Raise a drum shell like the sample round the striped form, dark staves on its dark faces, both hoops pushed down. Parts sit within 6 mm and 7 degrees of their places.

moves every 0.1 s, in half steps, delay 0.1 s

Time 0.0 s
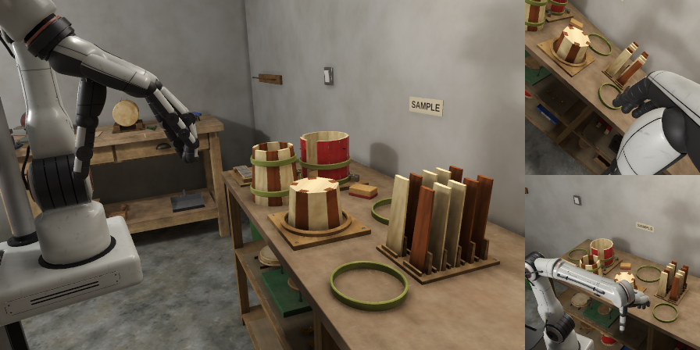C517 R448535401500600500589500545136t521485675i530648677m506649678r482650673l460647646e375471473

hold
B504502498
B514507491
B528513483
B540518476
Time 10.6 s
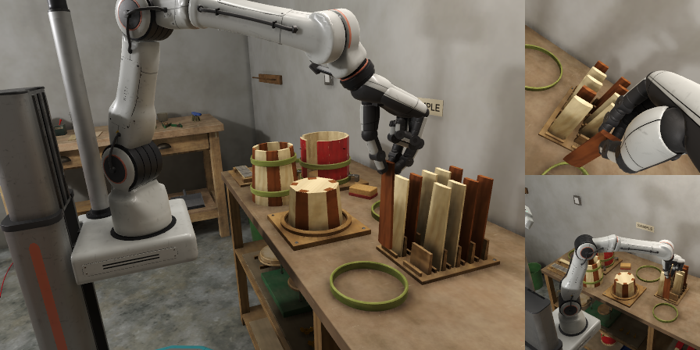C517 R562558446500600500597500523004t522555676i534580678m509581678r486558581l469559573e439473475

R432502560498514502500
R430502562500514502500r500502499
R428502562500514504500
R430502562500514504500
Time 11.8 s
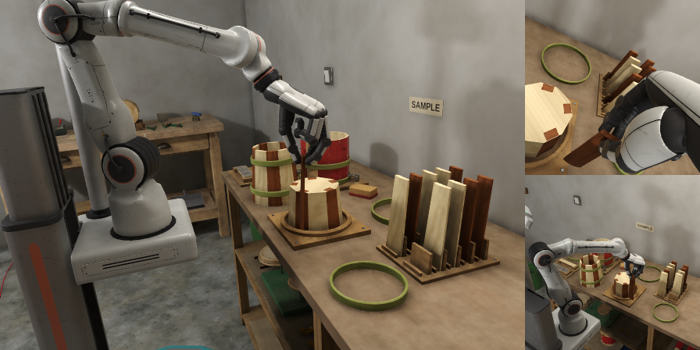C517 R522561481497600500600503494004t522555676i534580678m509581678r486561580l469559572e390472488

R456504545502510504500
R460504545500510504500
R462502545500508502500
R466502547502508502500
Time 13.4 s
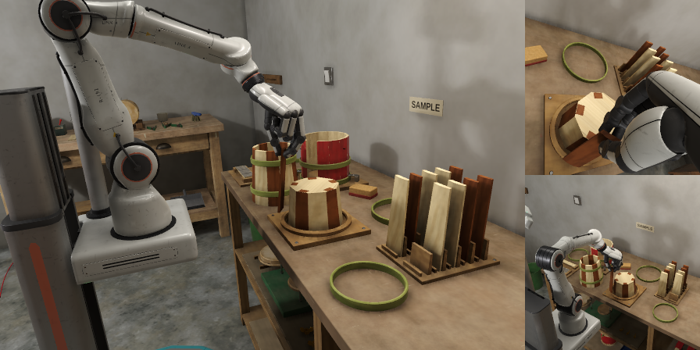C517 R512565519493600502594507468004t522554676i534579678m509580678r486561580l469559572e396472476

hold
hold
hold
hold
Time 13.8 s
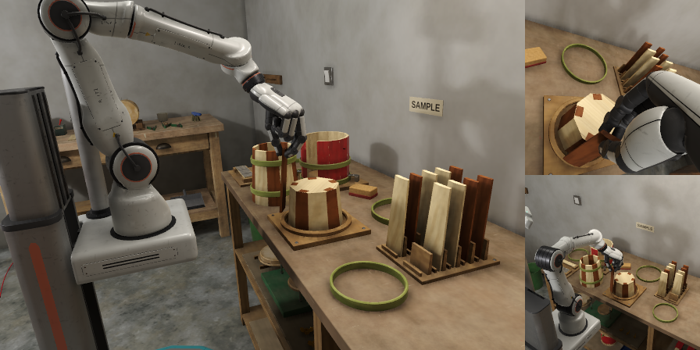C517 R512565519494600502594507468004t522554676i534579678m509580678r486561580l469559572e395472476

R502500498
hold
hold
hold
R506498492504502498500
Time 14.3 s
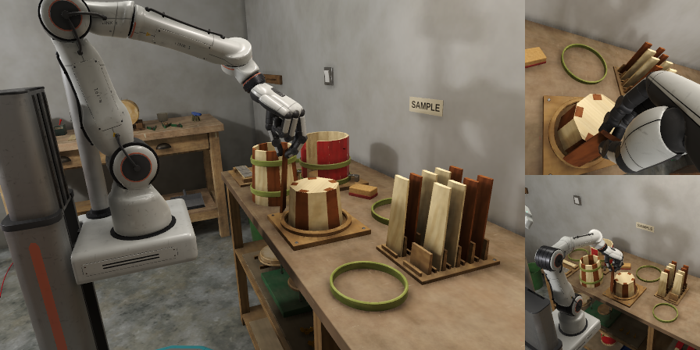C517 R512565518494600502594507468004t522554676i534579678m509580678r486561580l469559572e395472476

R512498488
R516500489504502500500
R516504493
R510512496
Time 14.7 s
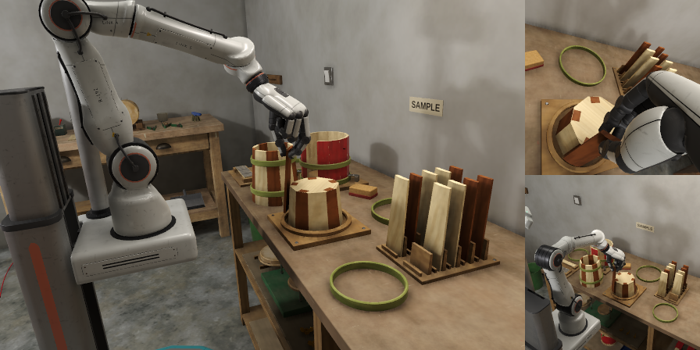C517 R515565517494600505594507467004t522554676i534579678m509580678r486561580l469559572e396471478

R504518496
R500522498
R500522498
R500520500
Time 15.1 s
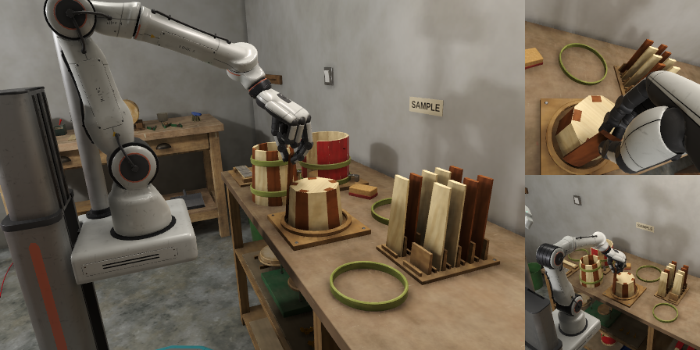C517 R516569516494600505594508467004t522554676i534579678m509580678r486561580l469559572e398471479

R500518500
R498510498
R500502498
hold
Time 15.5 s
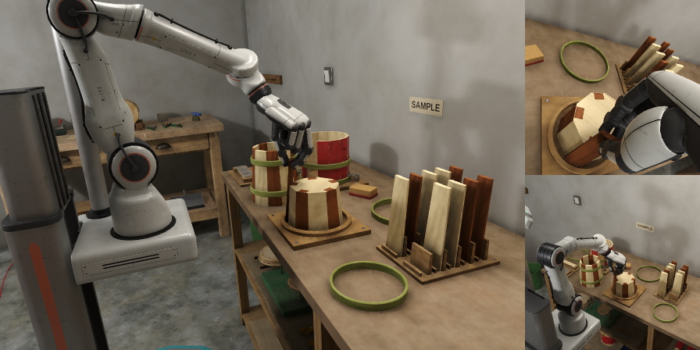C517 R516573516494600505594507467004t522554676i534579678m509580677r486561580l469559572e399471479

hold
R500502498t501506499i499496499m500497499
Rt500501500i500500501m500500501
R500502498t500499500i500501500m500501500
R500500500t500499500i500502500m500502500
R500484500t500498499i500503499m500503499
R500460498t500498500i500503500m500503500
R502444496t500494500i500506500m500506500r500497504l501498503
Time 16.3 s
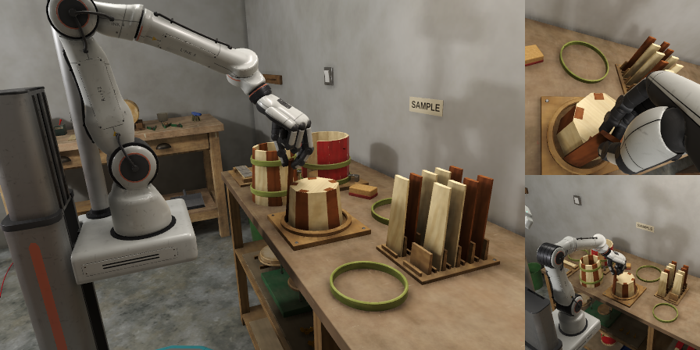C517 R516572516494600505594507466009t521551677i534581678m509582678r486561580l469559572e399471479

R508444492500498500500r500496505l501496505
R527464477498492500500i500504500r500497509l501498507
R543486461498486500500t500498500r500499506l500499504
R551500456498484500500l500500503
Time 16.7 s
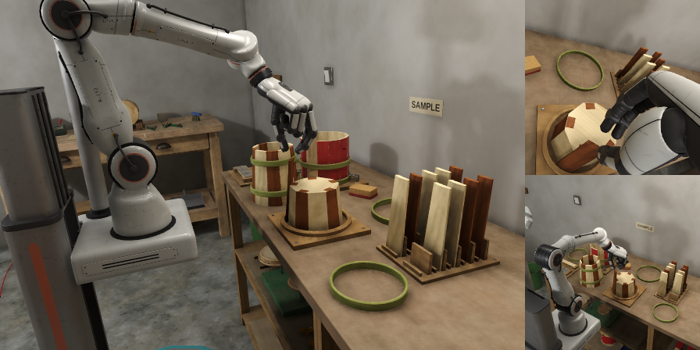C517 R519561514495600504595506469020t521546677i534587678m509588678r486557585l469556577e396471479

R552498454498484498500r500500503l500500502
R550498454498486498500r500500503l501500502
R547498456500486498500r500500503l501500502
R547500460500486496500r500500503l501500502
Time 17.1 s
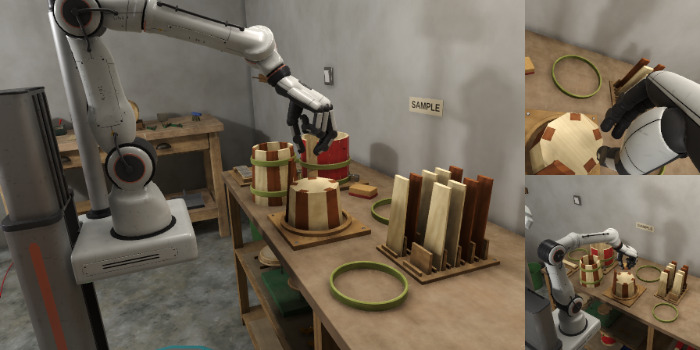C517 R530560504494600502598507481022t521545677i534588678m509588678r486557590l469556581e403470484

R545500459498486496500l500500503
R543500459498488496500
R543500461500488496500
R543502461500488496500
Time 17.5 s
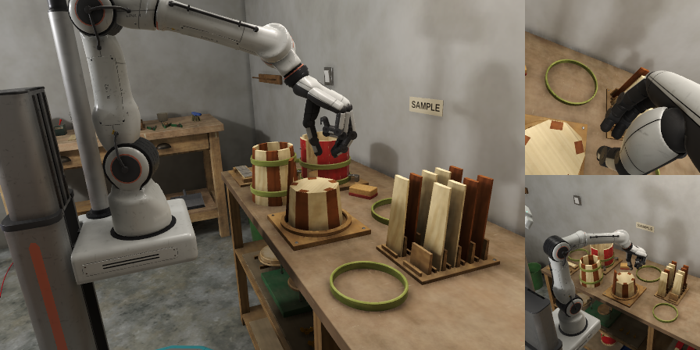C517 R540560496495600501599505491022t521545677i534588678m509588678r486557593l469556584e411469486

R541502461498488496500l501500500
R539502463498488496500
R541502463500488496500
R541502461500488498500
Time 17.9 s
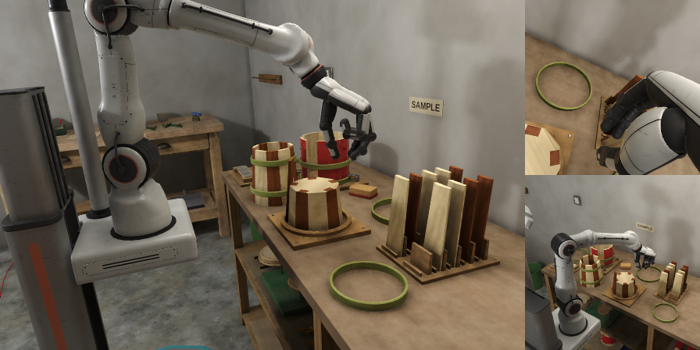C517 R550561487496600500600504501022t521545677i534588678m509588678r486557593l470556584e420469486

R541502459500486498500
R543504459500486496500
R545504459500486496500
R547504458500486496500
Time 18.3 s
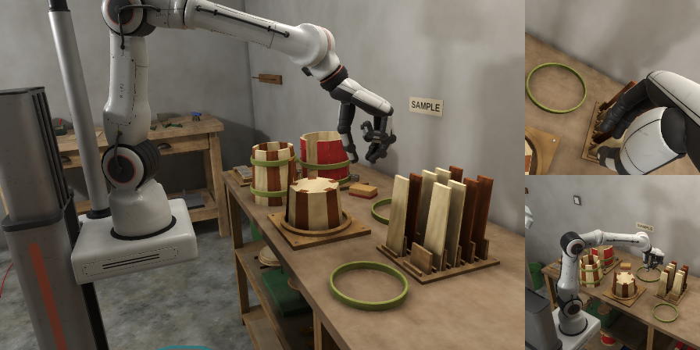C517 R560562479497600500599503512022t521545677i534588678m509588678r486557593l470556584e431471484

R549506456500486496500
R550506454502486496500
R547506456502486496500
R535504465500488496500
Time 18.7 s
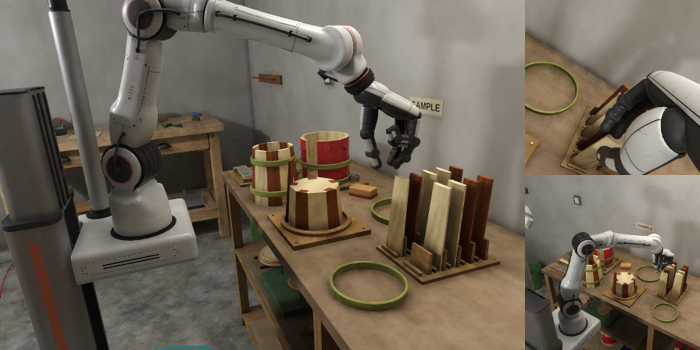C517 R571563469499600500597501523022t521545677i534588678m509588678r486557593l470556584e444474479

R523504479500492498500
R508500492
R500498498
hold
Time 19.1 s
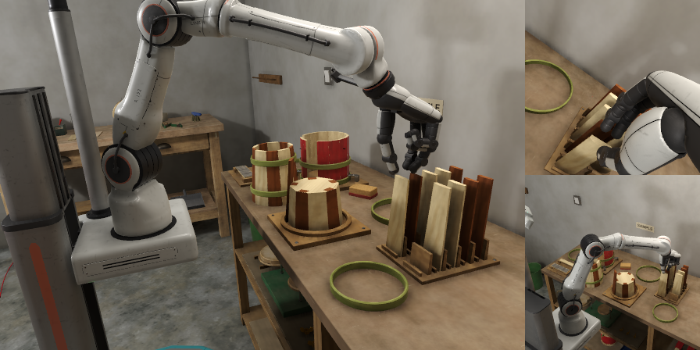C517 R578564464500600501595500530022t521545677i534588678m509588678r486557593l470556584e451478475

hold
hold
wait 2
R496496502
hold
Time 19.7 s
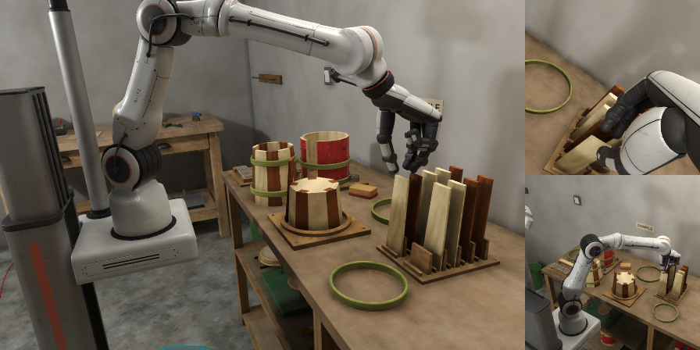C517 R578564464500600501596500529022t521545677i534588678m509588678r486557593l470556584e450478476

hold
hold
R498508500
R498518500
R494520500
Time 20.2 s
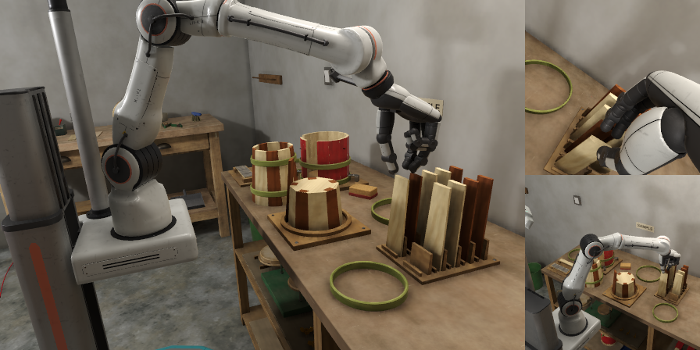C517 R577565464500600501596500529022t521545677i534588678m509588678r486557593l470556584e450478476

R492516500
R490512498
R486510496
R484510495
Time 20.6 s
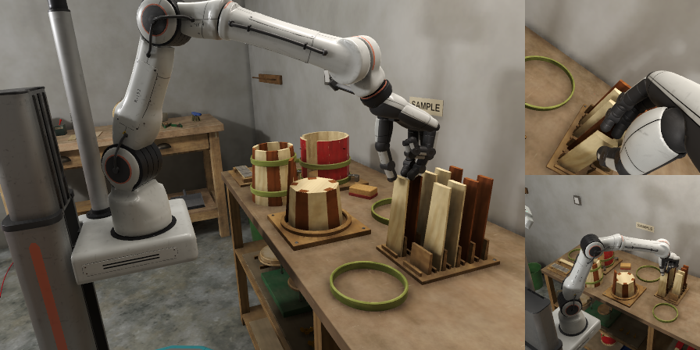C517 R576569464500600501596500529022t521545677i534588678m509588678r486557593l470556584e451478475

R482512495
R480512495
R480512495
R488506498
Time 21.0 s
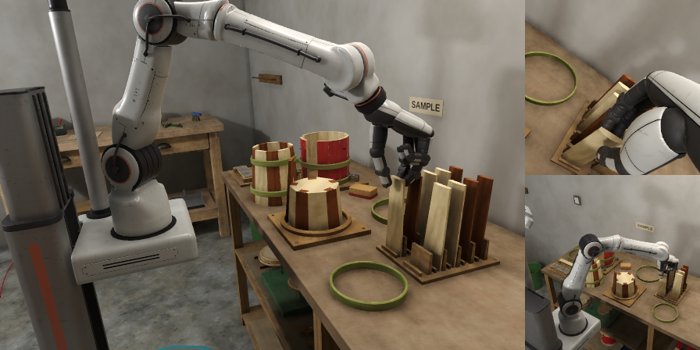C517 R573572462500600501596500529022t521545677i534588678m509588678r486557593l470556584e449477475

R496502500
hold
hold
Rt500503500i500497500m500498500
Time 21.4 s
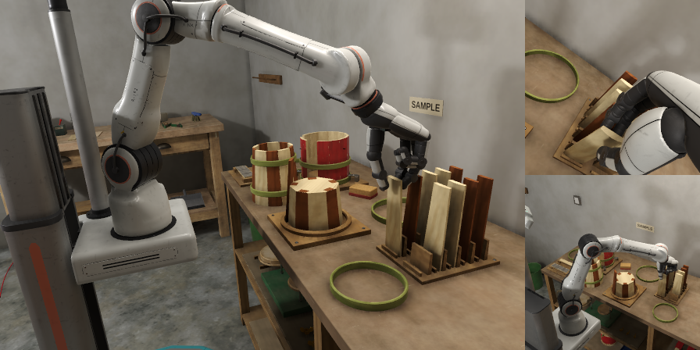C517 R572573462500600501596500529022t521545677i534588678m509588678r486557593l470556584e448476475

Rt500505500i500495500m500495500
Rt500505500i500494500
Rt500505500i500494500m500495500
Rt500505500i500494500m500495500
